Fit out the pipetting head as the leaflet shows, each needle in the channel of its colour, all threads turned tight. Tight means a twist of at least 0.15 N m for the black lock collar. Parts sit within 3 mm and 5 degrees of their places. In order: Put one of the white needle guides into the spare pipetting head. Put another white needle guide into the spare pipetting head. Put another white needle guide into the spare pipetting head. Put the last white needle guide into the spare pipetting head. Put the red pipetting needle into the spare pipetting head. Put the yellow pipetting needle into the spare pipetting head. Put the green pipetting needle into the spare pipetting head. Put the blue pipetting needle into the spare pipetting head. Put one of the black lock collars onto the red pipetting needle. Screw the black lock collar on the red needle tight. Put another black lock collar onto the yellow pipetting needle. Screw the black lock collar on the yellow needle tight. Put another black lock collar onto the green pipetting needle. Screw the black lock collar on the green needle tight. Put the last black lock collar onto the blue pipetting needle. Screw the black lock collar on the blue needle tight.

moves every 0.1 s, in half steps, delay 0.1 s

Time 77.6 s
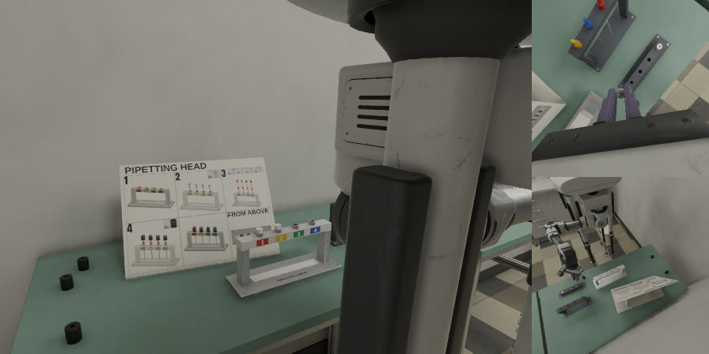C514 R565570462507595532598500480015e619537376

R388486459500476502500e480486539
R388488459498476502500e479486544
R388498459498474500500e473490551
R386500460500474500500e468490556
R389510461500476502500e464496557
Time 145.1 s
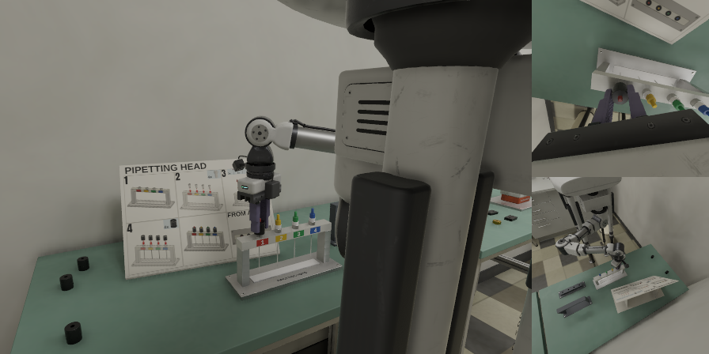C514 R495579431499600500559500581025e584533418

R500500500500564500500
R500500500500606500500e500480498
R500500500500624500500
R500500502500626500500e502476498
R500500502498628500500
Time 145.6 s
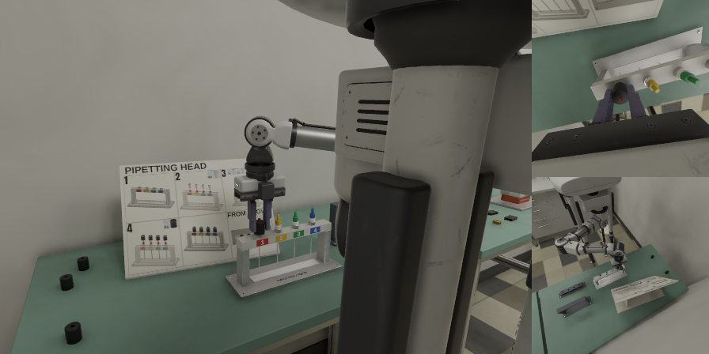C514 R494579431500600501595500532025e584531418

R500500502500628500500e503472495
R500500502500628500500
R500500502500628500500e503476495
R502500502500628500500e503476495
R502500500500626500500e503470493
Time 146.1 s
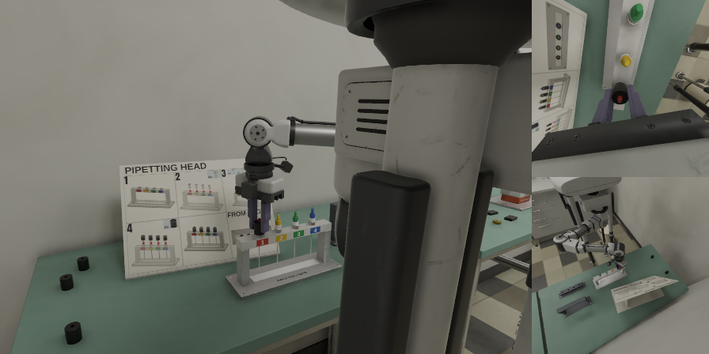C514 R494579431500600500570500429025e584525418

R502500500500626500500
R502500500500628502500e502466489
R502500500500628502500
R502500500500628500500e502464489
R502500498500626500500
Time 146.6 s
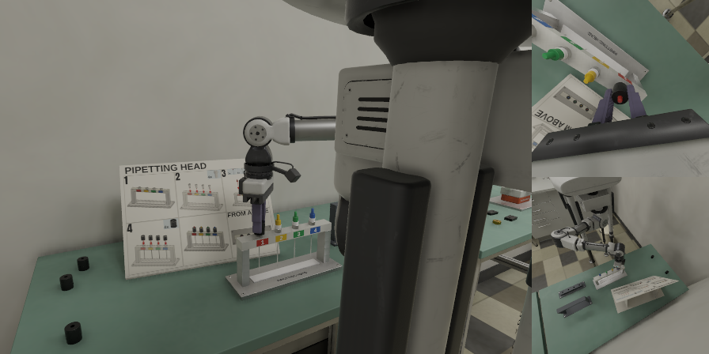C514 R494579431500600500467500406025e584517416

R502500498500626500500e500464490
R502500498498628500500
R502500498498628500500e501490496
R501500496500628500500
R499500496500614502500
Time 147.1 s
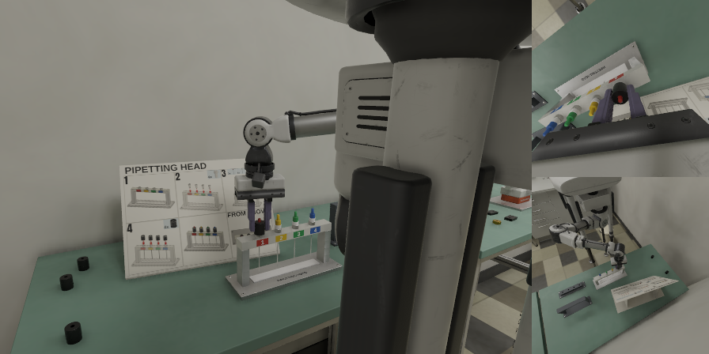C514 R495579431500600500401500489025e583510414

R499500496500584502500e502496498
R499500496500556502500e505522505
R499500496500544502500
R499500496500542502500
R497500497500542502500
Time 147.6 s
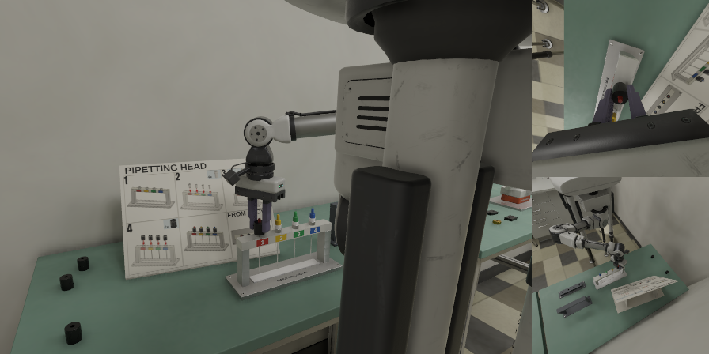C514 R495579431500600500417500556025e583511414

R497500497500534502510
R497500497500518502500
R497500497500506502500
hold
R500500500500480500500
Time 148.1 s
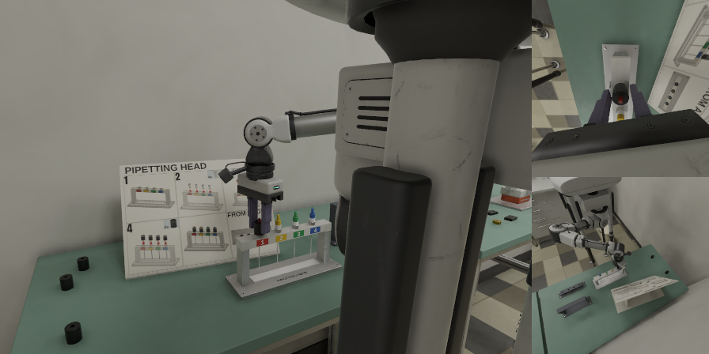C514 R494579431499600500433500574035e583510414

R500500500500434500500
R500500500500394500500e504534509
R500500500500376500500
R500500502500374500500e502532508
R500500500500374500500
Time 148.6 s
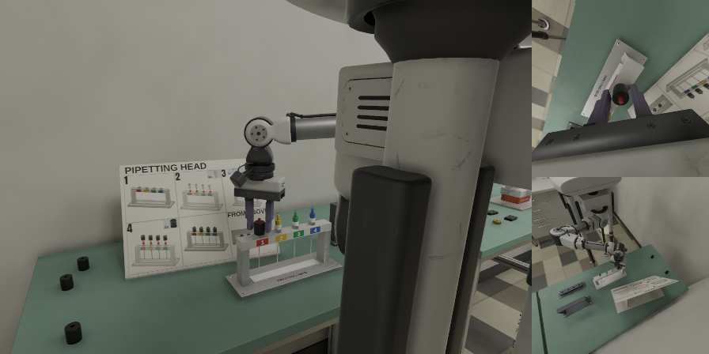C514 R494579431499600500402499522035e584516415

R500500500502374500500e501526506
R502500500502372500500
R502500500500372498500e501524506
R500500500500374498500
R500500500500374500500e497522505
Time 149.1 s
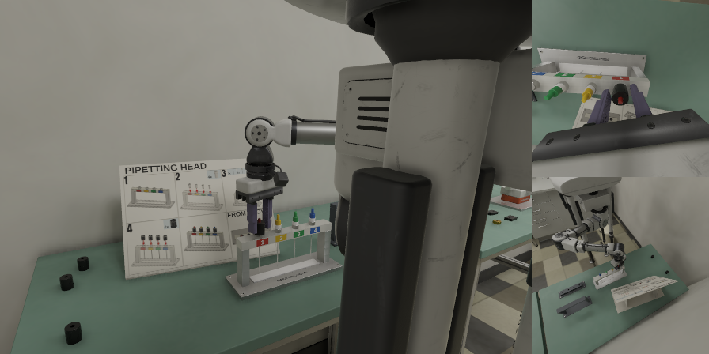C514 R495579431499600499438499422035e584523417

R500500500500372500500
R500500500502372500500e499522504
R500500500502374500500
R500500500502374500500e498518502
R500502500500372500500
